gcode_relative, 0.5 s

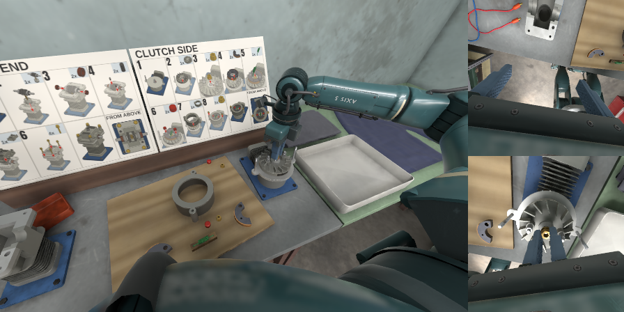R 427 -299 931, 0 0 -100, 48 -88 0, 14. L 299 330 1127, 0 0 -100, 0 -100 0, 110. Base. Camera 105 -30 1311, 66 -27 -70, -37 -93 0

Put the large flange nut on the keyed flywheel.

T1 G91 G1 X0.1 Y-0.6 Z-4.0 A-0.1 B0.0 C-6.2 S0.3
